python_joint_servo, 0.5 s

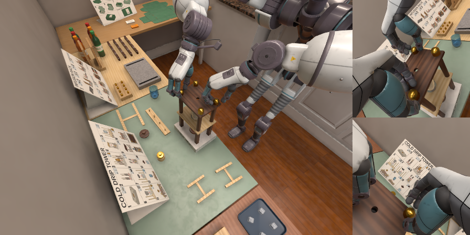R joints 139 43 -111 109 74 -59 59, 759 -106 332, 0 -1 -100, 97 23 0, 32, tips 21 32 153, 34 84 155, 9 85 155. L joints 142 42 -112 117 82 -48 43, 672 29 332, 0 0 -100, -80 60 0, 32, tips 21 -32 153, 34 -85 154, 9 -84 154. Torso joints 469. Base. Camera 1063 317 861, -31 -49 -82, -81 58 -4
right.servo_j([2.423, 0.753, -1.944, 1.896, 1.284, -1.025, 1.033])
right.gripper.move(0.032)
right.move_thumb(0.021, 0.032, 0.153)
right.move_index(0.034, 0.084, 0.155)
right.move_middle(0.009, 0.085, 0.155)
left.servo_j([2.470, 0.739, -1.963, 2.037, 1.427, -0.846, 0.755])
left.gripper.move(0.032)
left.move_thumb(0.021, -0.032, 0.153)
left.move_index(0.034, -0.085, 0.154)
left.move_middle(0.009, -0.084, 0.154)
torso.move(0.469)
base.move(0.000, 0.000, 0.000)

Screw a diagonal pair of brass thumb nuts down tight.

right.servo_j([2.288, 0.815, -1.802, 1.745, 1.777, -0.873, -0.018])
right.move_thumb(0.021, 0.031, 0.153)
right.move_middle(0.010, 0.084, 0.154)
left.servo_j([2.470, 0.614, -1.931, 2.083, 1.213, -1.279, 1.583])
left.gripper.move(0.033)
left.move_thumb(0.022, -0.032, 0.153)
